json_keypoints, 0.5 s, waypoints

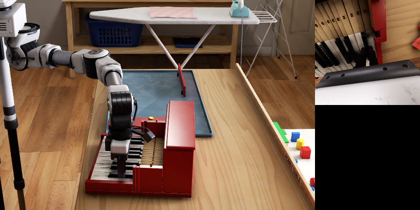R 617 -561 58, 0 0 -100, -9 -100 0, 10. Base. Camera 654 -1842 843, 5 91 -40, 100 -5 1
{"arm": {"points": [617.5, -561.1, 178.4, 618.6, -545.7, 58.4, 615.8, -575.6, 58.3]}, "base": [0.0, 0.0, 0.000]}

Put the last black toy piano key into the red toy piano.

{"arm": {"points": [617.4, -560.9, 179.1, 619.3, -538.3, 59.2, 615.2, -583.1, 59.1]}, "base": [0.3, 0.3, 0.000]}
